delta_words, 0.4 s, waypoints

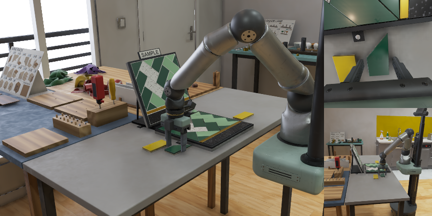R 35 562 1256, 0 100 0, 71 0 -71, 65. Base. Camera 581, -1 31 95, 100 3 0

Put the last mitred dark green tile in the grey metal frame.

R right 0 tipaway 0 close 40 B500500500
